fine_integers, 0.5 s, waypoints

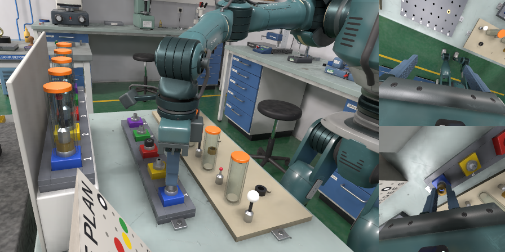R 595 -46 927, 0 0 -100, -52 -85 0, 21. L 370 251 1159, 0 0 -100, 0 -100 0, 110. Base. Camera 794 304 1213, -49 -76 -42, -86 51 8
59501,-4575,92668,30221,-8529,8,2128,37048,25056,115891,31415,8,6,11000,0,0,0

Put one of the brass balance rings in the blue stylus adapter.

59534,-4622,91830,30230,-8527,-18,1820,37046,25052,115895,31415,9,8,11000,-3,-3,0
